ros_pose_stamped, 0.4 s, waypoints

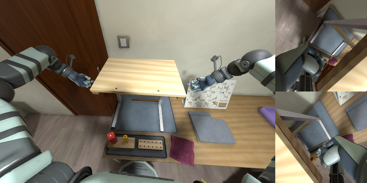R 526 -234 469, -7 97 -23, 16 -22 -96, 0, tips 18 37 67, 15 40 105, 5 37 62, -8 34 56. L 514 310 457, 0 -99 -15, -3 -15 99, 0, tips 17 -37 68, 15 -39 104, 5 -37 62, -8 -34 55. Base. Head 6 48. Camera 134 8 823, 67 6 -74, 10 -100 0
right_pose: {position: {x: 0.5255, y: -0.2344, z: 0.4693}, orientation: {x: -0.779, y: -0.084, z: -0.021, w: 0.621}}
right_gripper: {position: 0.0000}
right_thumb: {thumb_x: 0.0179, thumb_y: 0.0371, thumb_z: 0.0674}
right_index: {index_x: 0.0148, index_y: 0.0402, index_z: 0.1047}
right_middle: {middle_x: 0.0050, middle_y: 0.0366, middle_z: 0.0622}
right_ring: {ring_x: -0.0080, ring_y: 0.0340, ring_z: 0.0560}
left_pose: {position: {x: 0.5143, y: 0.3096, z: 0.4573}, orientation: {x: 0.759, y: -0.009, z: 0.010, w: 0.650}}
left_gripper: {position: 0.0000}
left_thumb: {thumb_x: 0.0174, thumb_y: -0.0372, thumb_z: 0.0675}
left_index: {index_x: 0.0146, index_y: -0.0390, index_z: 0.1042}
left_middle: {middle_x: 0.0050, middle_y: -0.0366, middle_z: 0.0623}
left_ring: {ring_x: -0.0082, ring_y: -0.0341, ring_z: 0.0555}
base: {forward: 0.0000, left: 0.0000, turn_left: 0.000}
head: {pan: 0.097, tilt: 0.835}

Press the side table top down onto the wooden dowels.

right_pose: {position: {x: 0.5313, y: -0.2333, z: 0.4993}, orientation: {x: -0.784, y: -0.278, z: -0.070, w: 0.551}}
right_thumb: {thumb_x: 0.0173, thumb_y: 0.0374, thumb_z: 0.0670}
right_index: {index_x: 0.0148, index_y: 0.0400, index_z: 0.1044}
right_middle: {middle_x: 0.0050, middle_y: 0.0366, middle_z: 0.0621}
right_ring: {ring_x: -0.0089, ring_y: 0.0336, ring_z: 0.0564}
left_pose: {position: {x: 0.5164, y: 0.3104, z: 0.4730}, orientation: {x: 0.781, y: -0.096, z: 0.034, w: 0.616}}
left_thumb: {thumb_x: 0.0177, thumb_y: -0.0366, thumb_z: 0.0672}
left_index: {index_x: 0.0141, index_y: -0.0397, index_z: 0.1048}
left_middle: {middle_x: 0.0048, middle_y: -0.0364, middle_z: 0.0622}
left_ring: {ring_x: -0.0080, ring_y: -0.0340, ring_z: 0.0561}
base: {forward: -0.0003, left: 0.0001, turn_left: 0.000}
